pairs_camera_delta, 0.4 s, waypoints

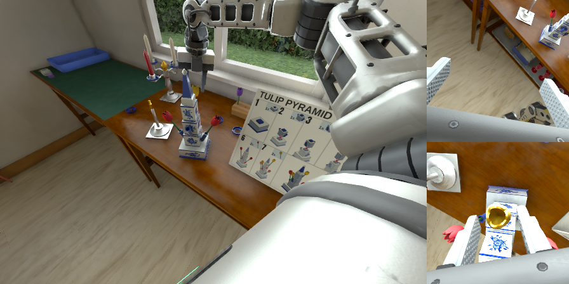R -68 -199 534, -13 65 75, 98 -3 20, 45. L -431 89 -49, 0 -9 100, 99 -10 -1, 110. Base. Head -33 48. Camera 512, 0 -67 -74

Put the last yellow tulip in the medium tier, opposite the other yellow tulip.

R: position x=+40 y=-36 z=-19 rotation rx=+3.6 ry=-7.2 rz=-6.5 | L: position x=+0 y=+0 z=+0 | base forward=+0 left=+0 turn_left=+0.0
